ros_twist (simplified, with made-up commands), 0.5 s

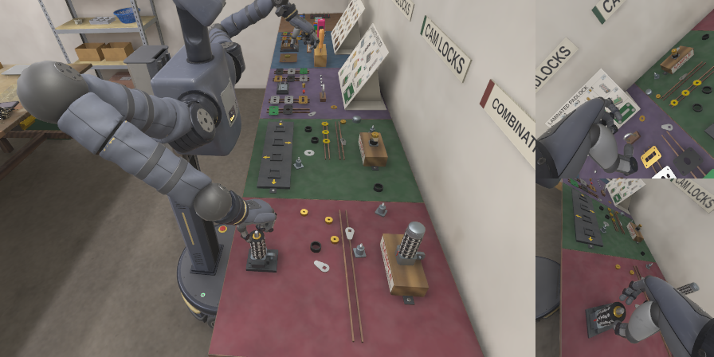R 250 -378 131, 0 0 -100, 64 77 0, 37, tips 15 22 124, 24 74 126, 6 74 125, -10 43 56, -22 42 51. L 330 499 274, 0 0 -100, -99 10 0, 29, tips 16 -16 107, 16 -78 108, 6 -43 74, -10 -41 66, -21 -39 60. Camera 375 -871 753, -13 74 -66, 99 13 -5

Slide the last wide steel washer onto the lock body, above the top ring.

right_twist: {linear: {x: -0.002, y: 0.002, z: 0.140}, angular: {x: 0.00, y: 0.00, z: 0.00}}
right_gripper: {position: 0.049}
right_thumb: {thumb_x: 0.000, thumb_y: -0.011, thumb_z: 0.000}
right_index: {index_x: 0.000, index_y: 0.006, index_z: 0.000}
right_middle: {middle_x: 0.000, middle_y: 0.007, middle_z: 0.000}
right_ring: {ring_x: 0.001, ring_y: -0.004, ring_z: 0.013}
right_little: {little_x: -0.001, little_y: -0.004, little_z: 0.011}
left_twist: {linear: {x: 0.000, y: 0.000, z: 0.000}, angular: {x: 0.00, y: 0.00, z: 0.00}}
left_gripper: {position: 0.029}
left_thumb: {thumb_x: 0.000, thumb_y: 0.000, thumb_z: 0.000}
left_index: {index_x: 0.000, index_y: 0.000, index_z: 0.000}
left_middle: {middle_x: 0.000, middle_y: 0.000, middle_z: 0.000}
left_ring: {ring_x: 0.000, ring_y: 0.000, ring_z: 0.000}
left_little: {little_x: 0.000, little_y: 0.000, little_z: 0.000}
